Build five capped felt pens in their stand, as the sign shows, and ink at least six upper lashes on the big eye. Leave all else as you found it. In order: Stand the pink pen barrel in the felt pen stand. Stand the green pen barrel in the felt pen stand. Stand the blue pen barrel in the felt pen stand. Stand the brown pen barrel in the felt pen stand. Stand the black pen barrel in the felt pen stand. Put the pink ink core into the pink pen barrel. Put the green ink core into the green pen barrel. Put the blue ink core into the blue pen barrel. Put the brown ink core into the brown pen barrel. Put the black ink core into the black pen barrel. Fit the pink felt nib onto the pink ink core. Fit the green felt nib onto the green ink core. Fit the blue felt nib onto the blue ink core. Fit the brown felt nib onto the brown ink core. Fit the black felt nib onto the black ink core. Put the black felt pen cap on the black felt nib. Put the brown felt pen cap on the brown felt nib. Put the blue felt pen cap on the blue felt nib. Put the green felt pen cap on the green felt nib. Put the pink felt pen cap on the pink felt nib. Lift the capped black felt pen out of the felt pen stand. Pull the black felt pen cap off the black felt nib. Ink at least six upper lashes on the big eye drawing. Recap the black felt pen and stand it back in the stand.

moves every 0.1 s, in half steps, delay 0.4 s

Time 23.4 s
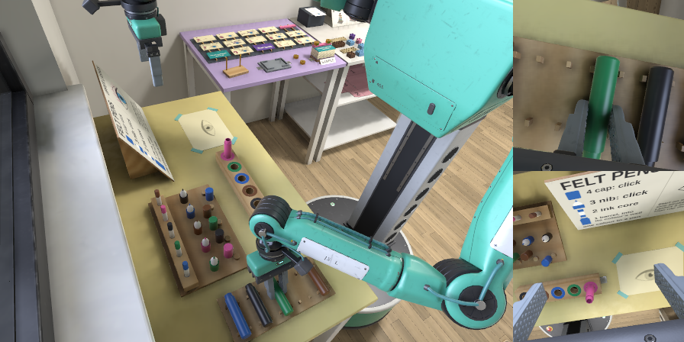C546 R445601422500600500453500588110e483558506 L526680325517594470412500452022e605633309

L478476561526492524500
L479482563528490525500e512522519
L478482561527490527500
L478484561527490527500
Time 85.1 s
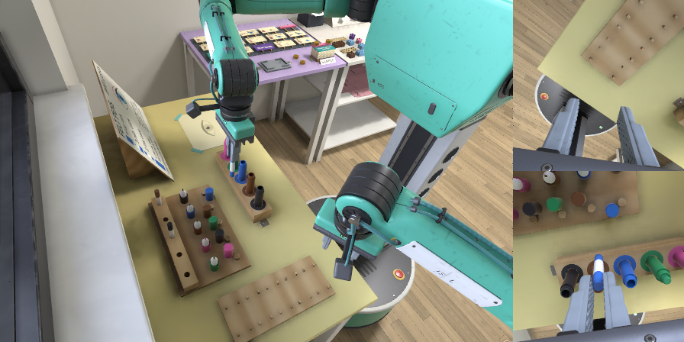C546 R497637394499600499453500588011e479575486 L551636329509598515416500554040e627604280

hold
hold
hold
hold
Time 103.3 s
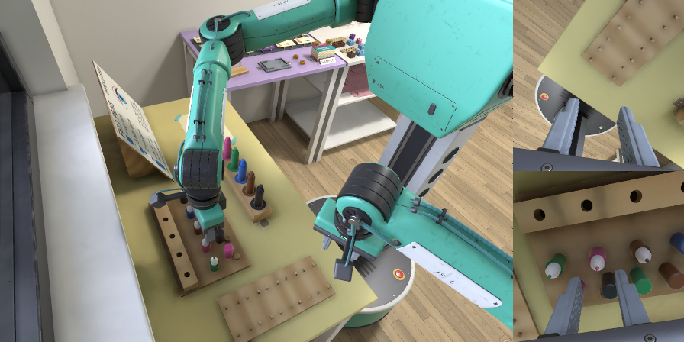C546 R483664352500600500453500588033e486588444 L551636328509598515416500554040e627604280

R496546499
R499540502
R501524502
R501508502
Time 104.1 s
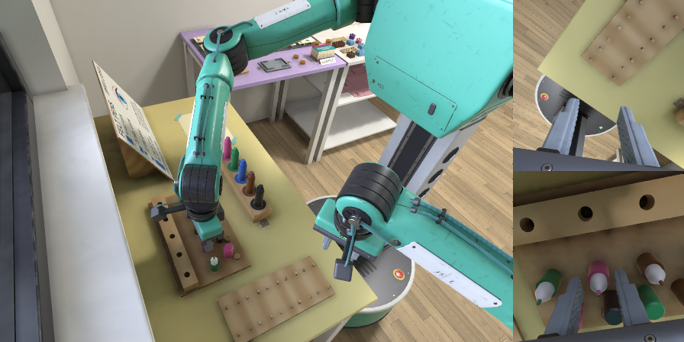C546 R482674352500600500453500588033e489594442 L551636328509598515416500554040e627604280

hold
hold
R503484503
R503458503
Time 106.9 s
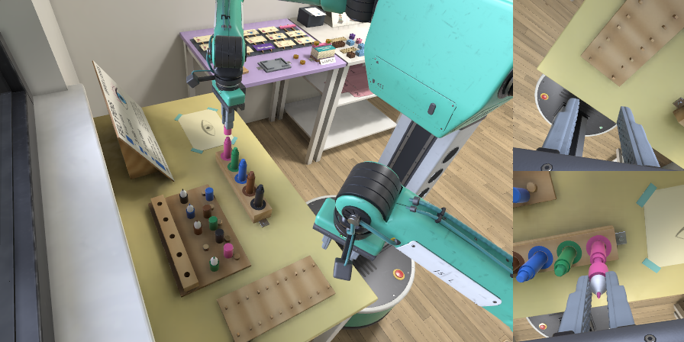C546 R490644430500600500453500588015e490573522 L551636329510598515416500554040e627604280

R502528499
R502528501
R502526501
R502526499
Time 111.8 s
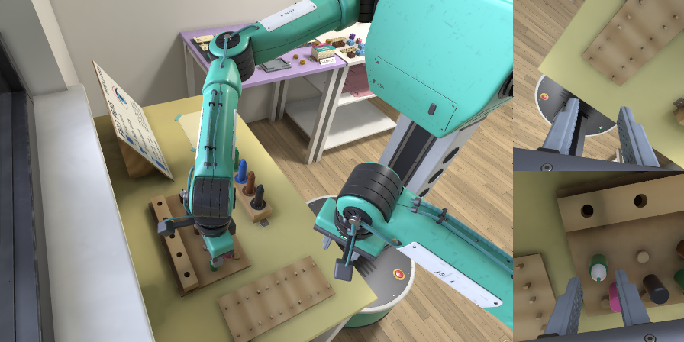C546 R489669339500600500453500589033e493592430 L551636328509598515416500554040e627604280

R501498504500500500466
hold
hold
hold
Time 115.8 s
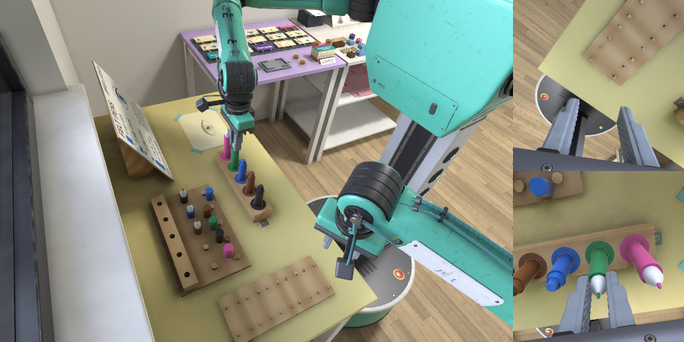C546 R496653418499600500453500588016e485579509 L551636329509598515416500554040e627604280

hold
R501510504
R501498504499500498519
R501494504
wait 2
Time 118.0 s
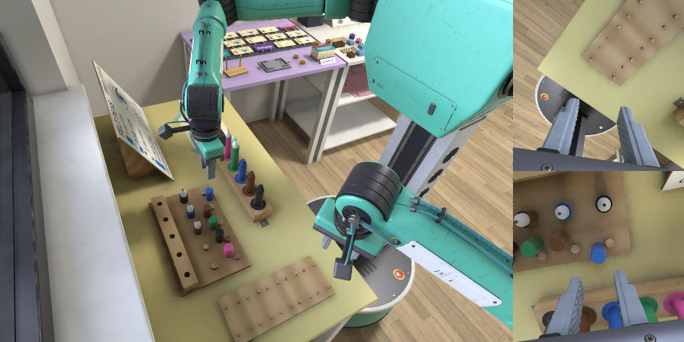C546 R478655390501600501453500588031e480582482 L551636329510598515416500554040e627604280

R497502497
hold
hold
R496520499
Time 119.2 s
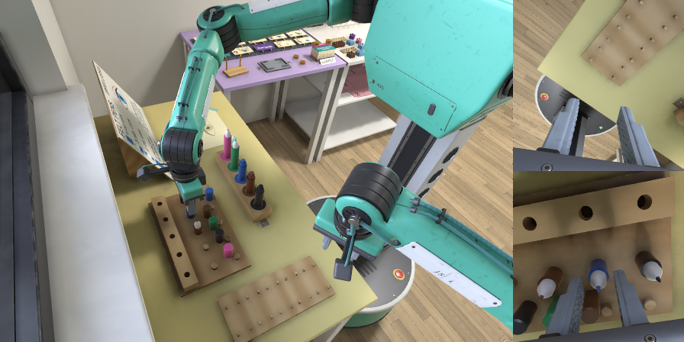C546 R469673376500600500453500588031e482591465 L551636328510598515416500554040e627604280

hold
hold
R501494502
R501470502
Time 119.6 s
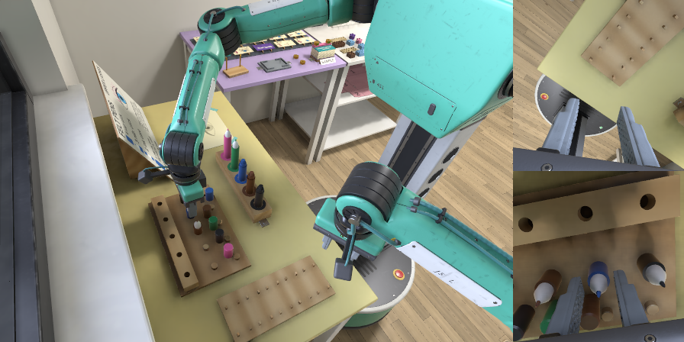C546 R469674376500600500453500588030e483592465 L551636328509598515416500554040e627604280

R503442503e492470507
R511416509e488458516
R525404522e488456529
R547422545e490464551
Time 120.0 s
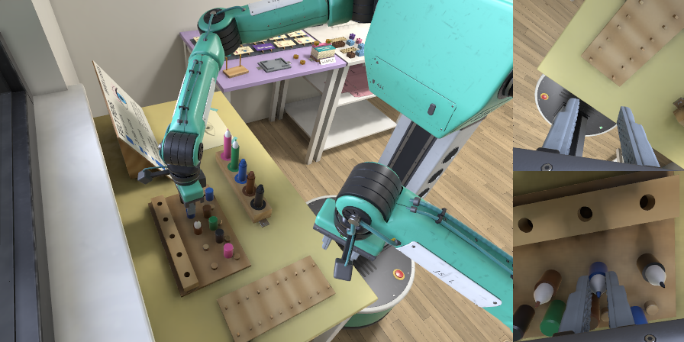C546 R469674376500600500453500588015e483592465 L551636328509598515416500554040e627604280

R569446563e494474564
R580462574e498482571
R584468577e502486568
R584470577e505490565
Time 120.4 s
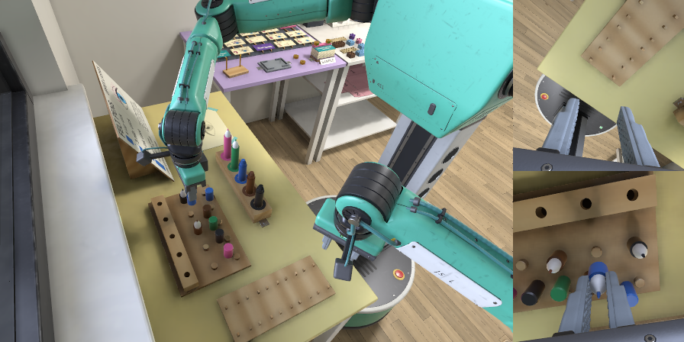C546 R471658379500600500453500588015e480584470 L551636328510598515416500554040e627604280

R580472572e506490563
R565476558e507494544
R549484544e505496532
R528492523e502496514
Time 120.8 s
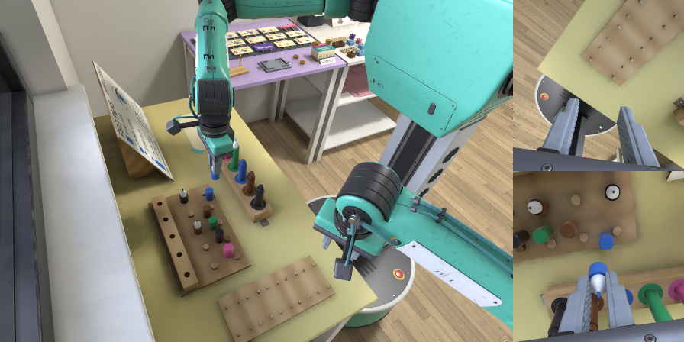C546 R487649393499600500453500588015e480579485 L551636329510598515416500554040e627604280

R511498509
hold
hold
R505512503
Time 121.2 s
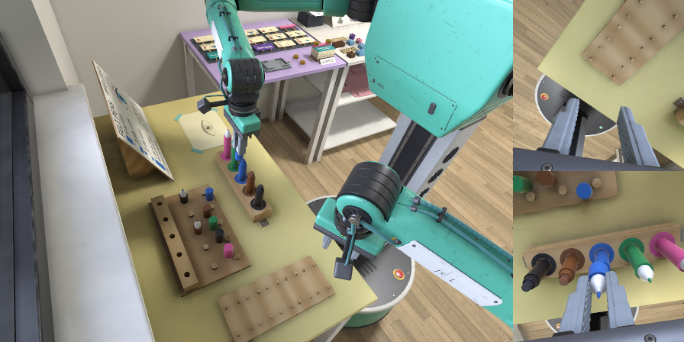C546 R500644405499600500453500588015e481577496 L551636329509598515416500554040e627604280

R507526504
R507530502
R502528499
R502528501
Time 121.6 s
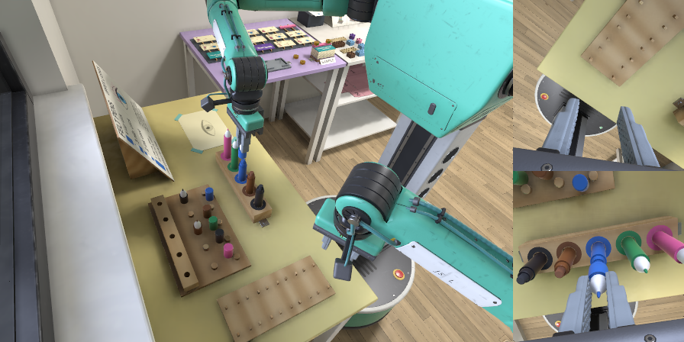C546 R501644406500600500453500588015e481576497 L551636328510598515416500554040e627604280

R502528501
R502526501
R502528501
R501530502
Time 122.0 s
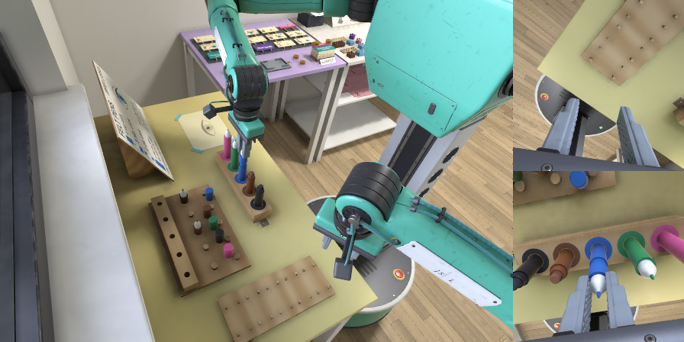C546 R502650407500600500453500588015e482580496 L551636329509598515416500554040e627604280

R501526504
hold
hold
R501510504
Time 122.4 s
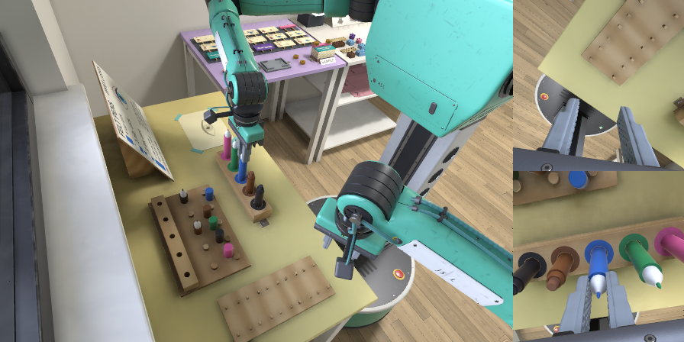C546 R502653407499600500453500588016e482582496 L551636329509598515416500554040e627604280

R501498504499500498518
R501494504
hold
hold
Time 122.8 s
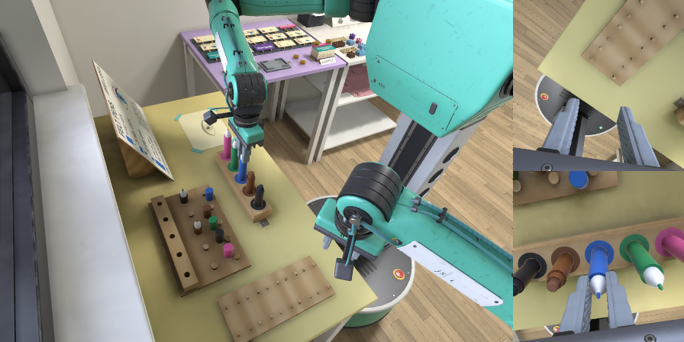C546 R502653406500600500453500588015e482582496 L551636329509598515416500554040e627604280

R504492501
R502474501
R499454498e495474497
R491444484
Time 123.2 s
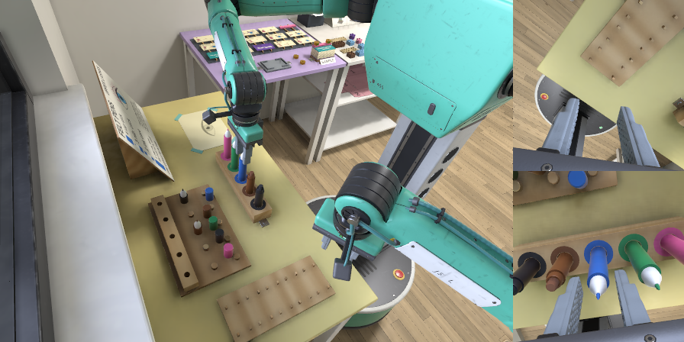C546 R502653407500600500453500588033e482582496 L551636328510598515416500554040e627604280

R480452466
R466490443
R456528430
R452546422
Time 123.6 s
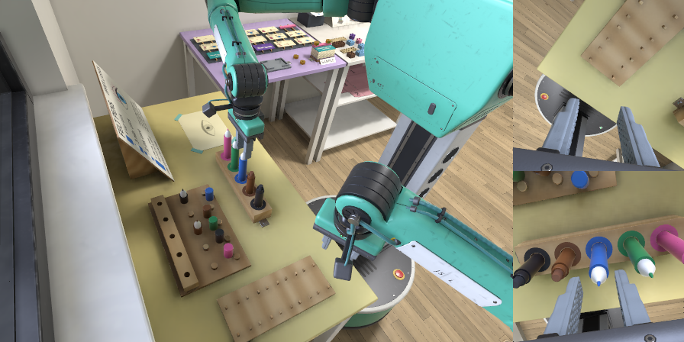C546 R502646406500600500453500588033e481579497 L551636329510598515416500554040e627604280

R451548421e498522423
R454548422499500502500e501520420
R454546424
R454546424
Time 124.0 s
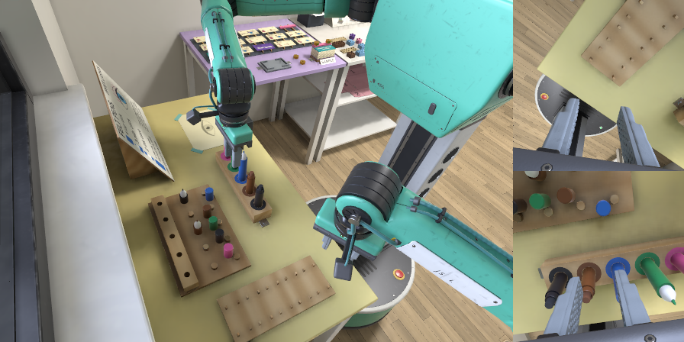C546 R494646393501600500453500588033e480578487 L551636328510598515416500554040e627604280

R456544428
R463538440
R473526460
R486512481
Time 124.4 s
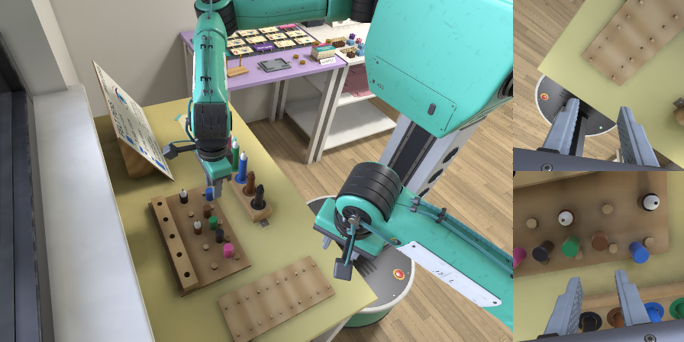C546 R484656376501600500453500588033e480583470 L551636328509598515416500554040e627604280

hold
R501498502
hold
R500502500
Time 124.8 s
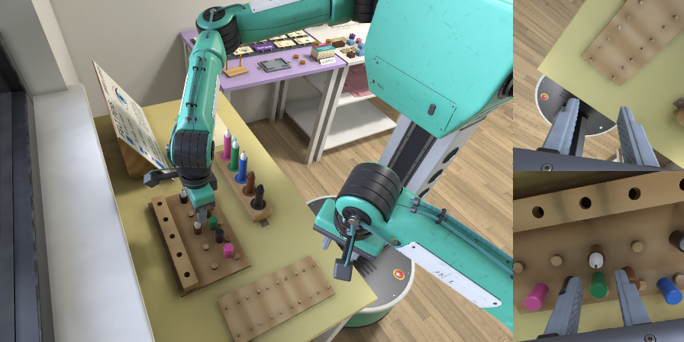C546 R476664365501600500453500588033e483588457 L551636328509598515416500554040e627604280

R498520499
R496540499e508516485
R498546501
R501542502
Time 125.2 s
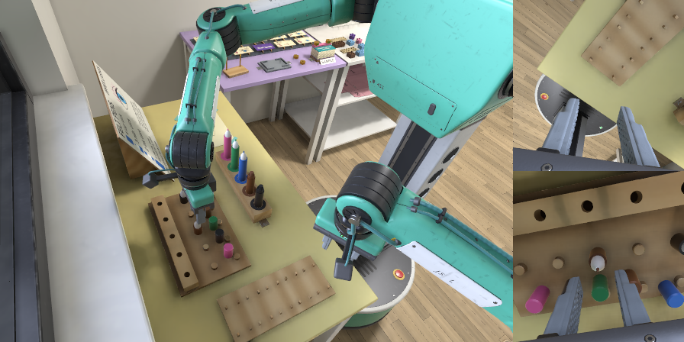C546 R476664365500600500453500588033e483588456 L551636328509598515416500554040e627604280

R502526501
R501508502
hold
R501498502500500500466
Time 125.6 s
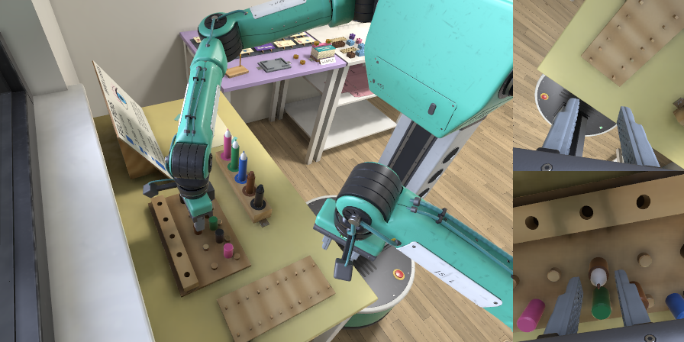C546 R475672364500600500453500588033e484591454 L551636328509598515416500554040e627604280

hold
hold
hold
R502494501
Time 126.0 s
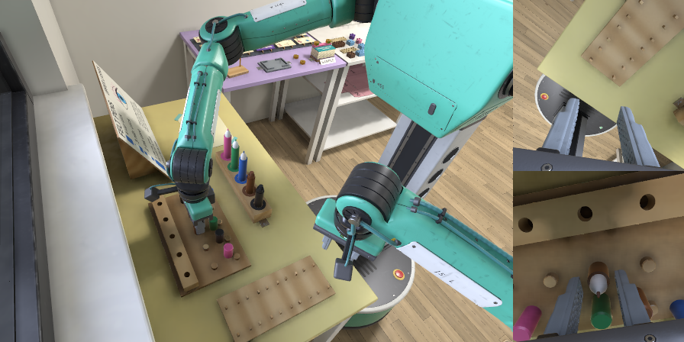C546 R475674364500600500453500588033e485593454 L551636328509598515416500554040e627604280

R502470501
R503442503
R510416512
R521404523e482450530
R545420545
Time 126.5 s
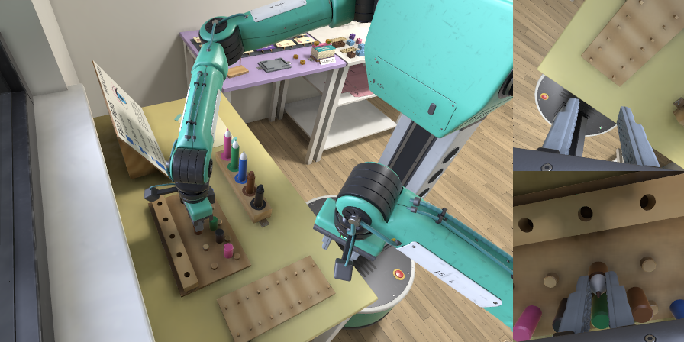C546 R475674364500600500453500588015e485593453 L551636328509598515416500554040e627604280

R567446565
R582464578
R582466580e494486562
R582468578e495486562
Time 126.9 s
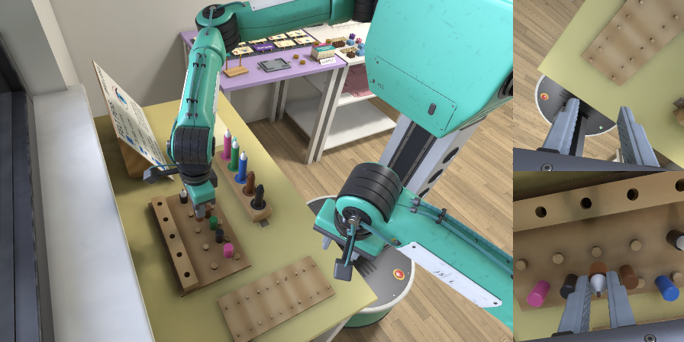C546 R478658366500600500453500588016e482585458 L551636328509598515416500554040e627604280

R579472575e498486555
R564478560
R546484543
R526492524
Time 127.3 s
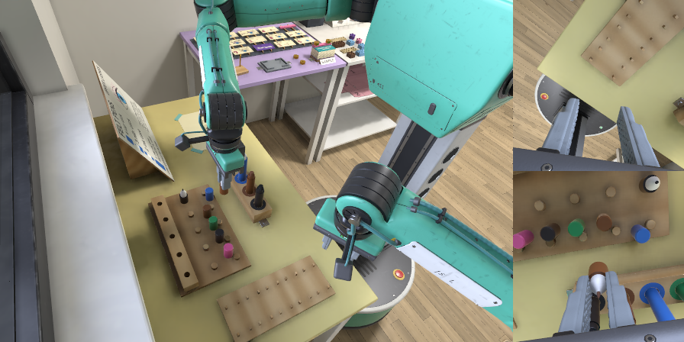C546 R493649381499600499453500588015e479580473 L551636329509598515416500554040e627604280

R509498510
hold
hold
R506512505
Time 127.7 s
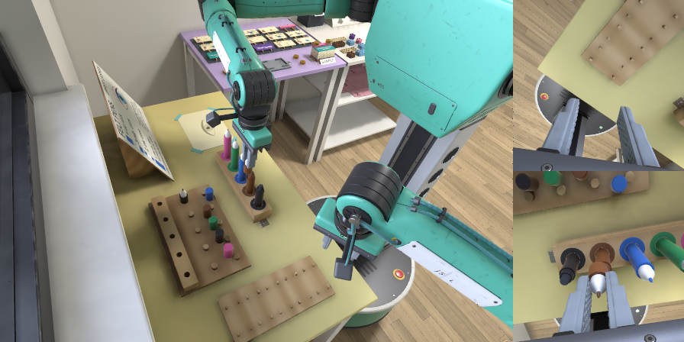C546 R507644394500600500453500588015e479578482 L551636329509598515416500554040e627604280

R508526506
R506530505
R501528502
R502528501
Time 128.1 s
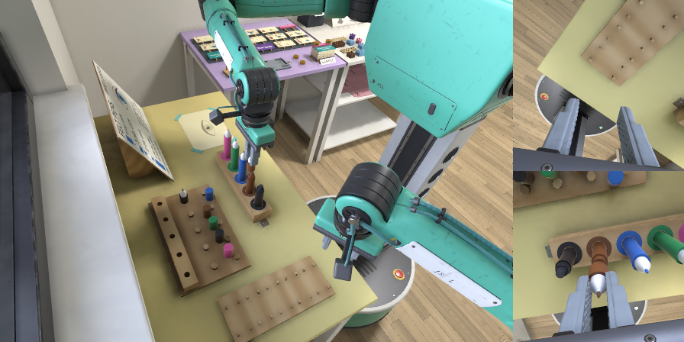C546 R508644395500600500453500588015e479578483 L551636328510598515416500554040e627604280

R502528501
R501528502
R501528504
R501530504
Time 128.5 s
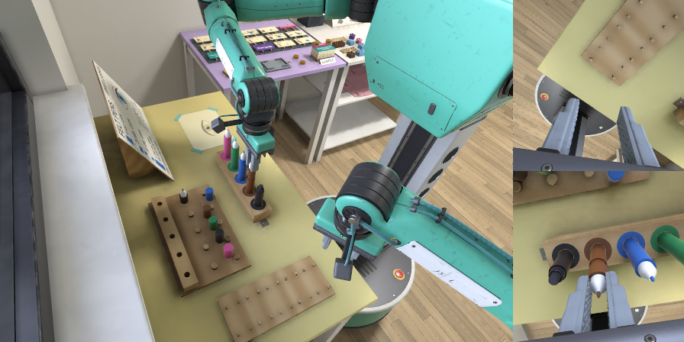C546 R508650395500600500453500588015e480581483 L551636328509598515416500554040e627604280

hold
hold
hold
R502510506
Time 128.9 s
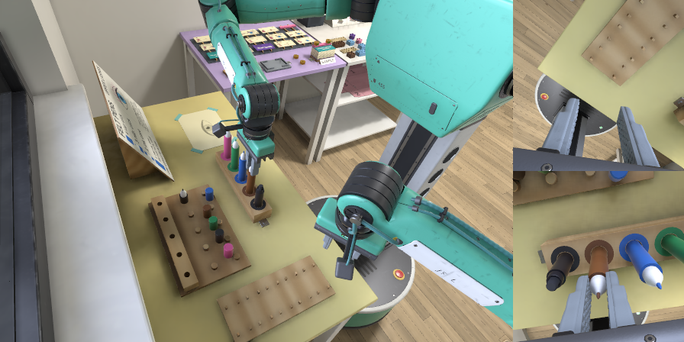C546 R509653395499600500453500588016e480584483 L551636329509598515416500554040e627604280

R502498506500500500518
R501494504
hold
hold
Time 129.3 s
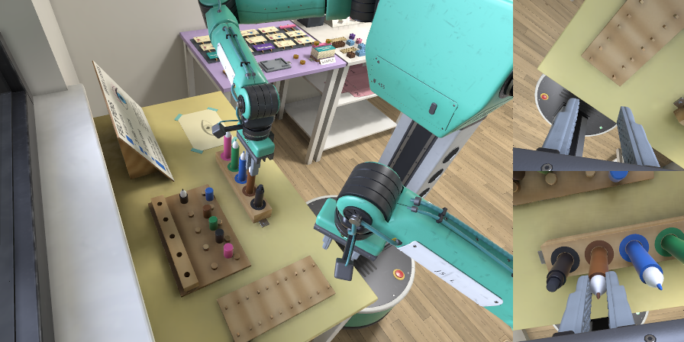C546 R508653395500600500453500588015e480584483 L551636329509598515416500554040e627604280

R502494501
R501476502e498486499
R498456501e494472502
R485444498
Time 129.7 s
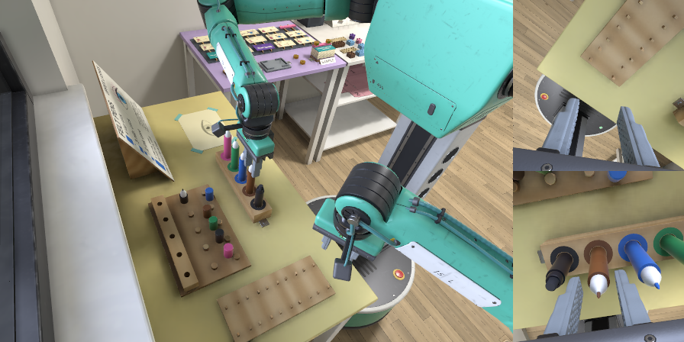C546 R508653395500600500453500588033e480584483 L551636328510598515416500554040e627604280

R468448497
R444486494
R424528491
R414548490
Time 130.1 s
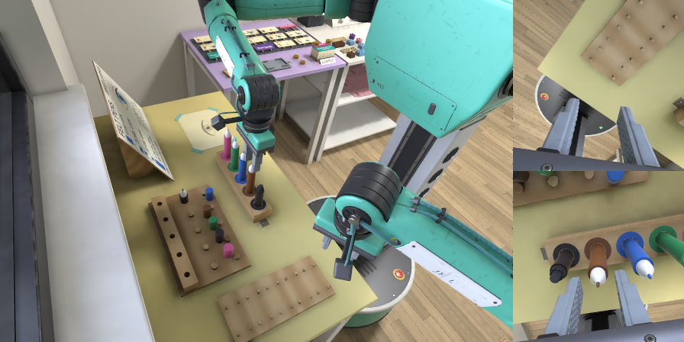C546 R508646395500600500453500588033e480580483 L551636328510598515416500554040e627604280

R416548490
R416548490e501512489
R417546489
R417546489
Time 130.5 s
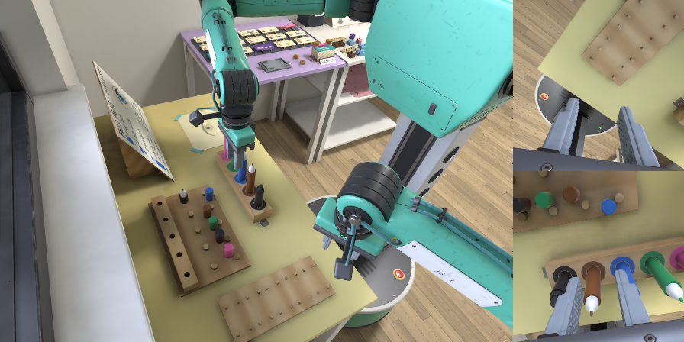C546 R494646394500600500453500588033e480578485 L551636328509598515416500554040e627604280

R422544490
R438534494
R457524494
R480512497
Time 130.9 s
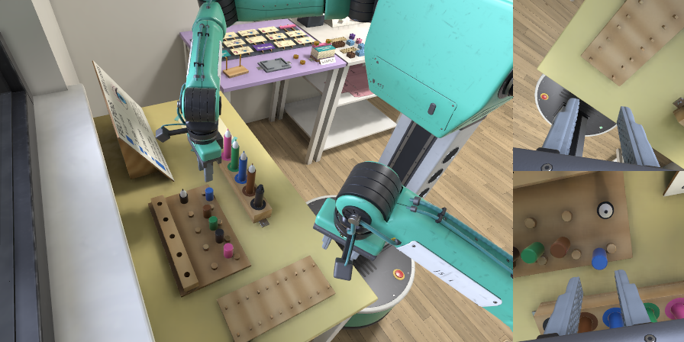C546 R476657391500600500453500588033e480581483 L551636329509598515416500554040e627604280

R496502499
hold
hold
R498520499
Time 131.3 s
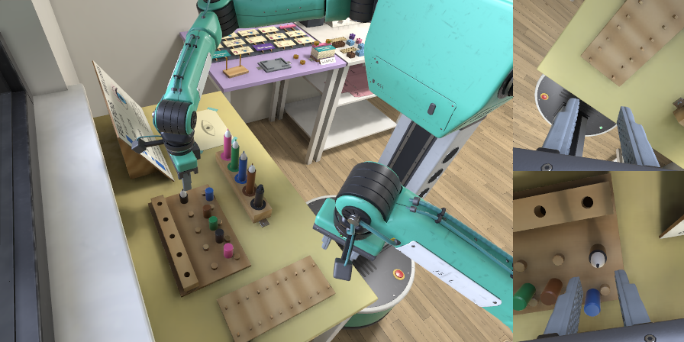C546 R463664390500600500453500588033e480585479 L551636328510598515416500554040e627604280

R494540495
R497548497e504520480
R500542500
R501524502
hold
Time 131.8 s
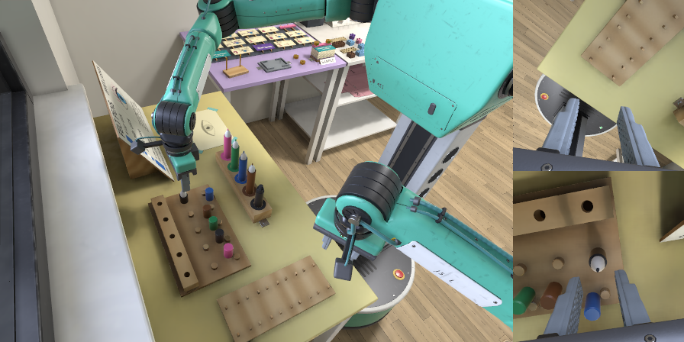C546 R463665389500600500453500588033e481586478 L551636329509598515416500554040e627604280

R502500501
R502500501500500500466
hold
hold
